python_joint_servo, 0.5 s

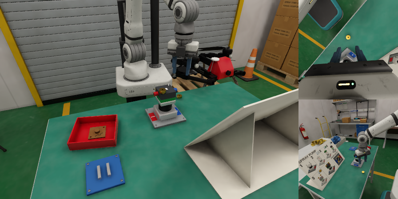R joints -24 3 117 -1 59 56, 426 160 138, 1 -1 -100, 53 85 0, 44. Torso joints 399. Camera 1066 -76 445, -82 13 -55, 17 99 -3
arm.servo_j([-0.418, 0.058, 2.044, -0.012, 1.035, 0.984])
arm.gripper.move(0.044)
torso.move(0.399)

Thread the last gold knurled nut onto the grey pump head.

arm.servo_j([-0.430, 0.166, 2.172, -0.006, 0.800, 0.743])
